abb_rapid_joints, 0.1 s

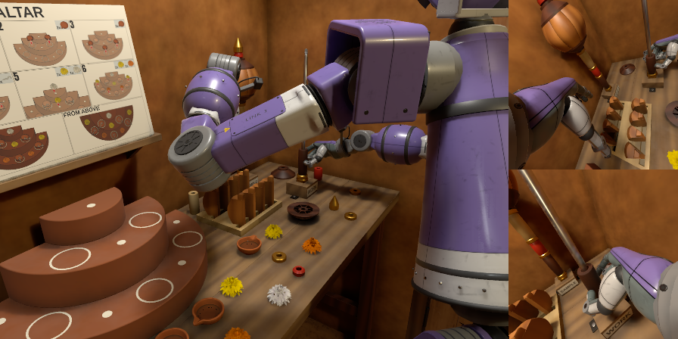R joints 70 6 -59 61 54 -23 52, 609 156 112, -3 83 -56, 100 4 0, 19, tips 17 24 106, 17 70 108, 6 45 63, -10 42 56. L joints 29 62 15 117 60 -83 17, 456 398 262, 0 0 -100, -100 0 0, 96, tips 15 12 123, 21 -106 124, 4 -106 125, -13 -107 122. Torso joints 441. Base. Camera -549 451 562, 92 -11 -37, -12 -99 -2
T_ROB_R: MoveAbsJ [69.7,6.2,-58.9,60.9,54.2,-22.9,52.2], vmax, fine, tool0;
T_ROB_R: g_MoveTo 18.9;
T_ROB_R: Set_thumb [17.1,23.6,106.3];
T_ROB_R: Set_index [17.5,70.2,107.7];
T_ROB_R: Set_middle [6.0,44.8,62.9];
T_ROB_R: Set_ring [-9.9,42.0,56.1];
T_ROB_L: MoveAbsJ [28.8,62.3,15.1,116.7,60.0,-83.0,17.1], vmax, fine, tool0;
T_ROB_L: g_MoveTo 96.0;
T_ROB_L: Set_thumb [15.0,12.0,123.1];
T_ROB_L: Set_index [21.1,-105.6,124.2];
T_ROB_L: Set_middle [4.0,-106.2,125.3];
T_ROB_L: Set_ring [-12.6,-106.9,121.5];
Set_torso [441.4];
Set_base [0.0,0.0,0.0];

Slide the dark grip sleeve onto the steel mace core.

T_ROB_R: g_MoveTo 26.8;
T_ROB_R: Set_thumb [15.6,17.4,106.8];
T_ROB_R: Set_index [16.5,76.8,107.7];
T_ROB_R: Set_middle [6.0,44.3,66.9];
T_ROB_R: Set_ring [-9.9,41.5,59.6];
Set_base [-0.1,-0.2,0.0];
